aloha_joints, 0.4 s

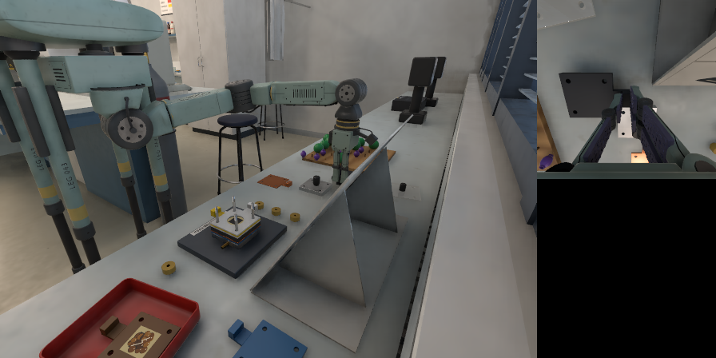R joints -74 98 88 74 82 94 0, 717 364 54, 0 -1 -100, -1 -100 1, 11. Torso joints 561. Base. Camera 953 -372 386, -52 75 -42, 82 57 -1
[-1.295, 1.714, 1.542, 1.297, 1.435, 1.636, -0.002, 0.09, 0.561, 0.000, 0.000, 0.000]

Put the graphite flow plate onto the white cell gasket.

[-1.333, 1.815, 1.413, 1.557, 1.322, 1.729, -0.256, 0.00, 0.561, 0.000, 0.000, 0.000]
